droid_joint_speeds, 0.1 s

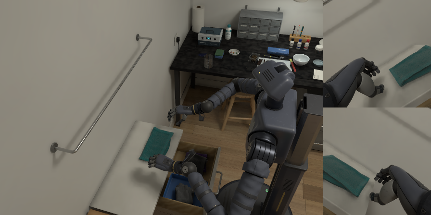R joints 42 45 -65 121 -4 -58 75, 563 -101 210, 51 21 -84, 84 11 54, 39, tips 15 20 125, 21 74 126, 4 74 126, -13 75 121, -27 76 109. L joints 11 52 -26 124 8 -44 55, 552 226 213, 53 -19 -83, -84 6 -55, 36, tips 15 -21 125, 21 -72 126, 4 -72 125, -13 -73 122, -28 -75 110. Torso joints 633. Base. Camera 159 1063 1458, 28 -68 -68, -94 -33 -6

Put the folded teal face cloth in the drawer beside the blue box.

[0.50, 0.01, -0.18, -0.19, 1.04, 0.29, -0.66, 0.58, -0.005, -0.011, 0.000, 0.000, 0.000, 0.000, 0.000, 0.000, 0.000, 0.000, 0.012, 0.000, 0.000, 0.010, 0.000, 0.36, 0.53, -0.22, -0.06, 0.93, 0.21, -0.37, 0.64, 0.000, 0.000, 0.000, 0.000, 0.000, 0.000, 0.000, 0.000, 0.000, 0.000, 0.000, 0.000, 0.000, 0.000, 0.000, -0.001, 0.000, 0.000, 0.00]
